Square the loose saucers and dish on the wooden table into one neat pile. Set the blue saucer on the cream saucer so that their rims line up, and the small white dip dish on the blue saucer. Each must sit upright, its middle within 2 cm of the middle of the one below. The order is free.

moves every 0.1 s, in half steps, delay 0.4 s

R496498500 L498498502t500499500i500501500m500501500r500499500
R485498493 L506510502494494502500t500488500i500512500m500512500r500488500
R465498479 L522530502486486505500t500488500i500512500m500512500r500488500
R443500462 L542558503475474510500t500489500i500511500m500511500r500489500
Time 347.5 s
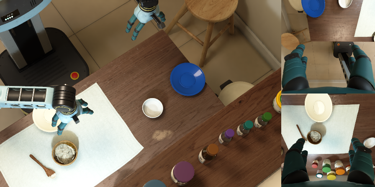C571 R452866350500600500581500558112t519434631i519566631m481566631r481434631e377821363 L516846433500600500418500442112t519566631i519434631m481434631r481566631e496790507

R424500448 L560580505465464515500t500489500i500511500m500511500r500489500
R412500439 L572596507458456519500t500489500i500511500m500511500r500489500
R407498437 L576602508454454521500t500489500i500511500m500511500r500489500
R405498435 L576604508452452520500t500489500i500511500m500511500r500489500
R405498435 L574602508452450518500t500489500i500511500m500511500r500489500
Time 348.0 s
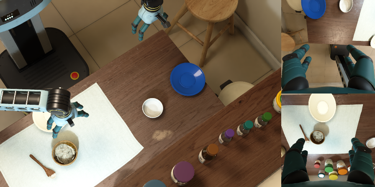C571 R446866346500600500581500558112t519434631i519566631m481566631r481434631e373821361 L521852433496600491424492436090t519553631i519446631m481446631r481554631e498793510

R414500441 L572602507452450518500t500489500i500511500m500511500r500489500
R428500450 L572604505452450518500t500488500i500512500m500512500r500488500
R448500466 L572606505452450518500t500489500i500512500m500512500r500488500e486632527
L574606506452450520500t500494500i500507500m500507500r500493500e481620515
L576606508452450518500t500496499i500506499m500506499r500494499
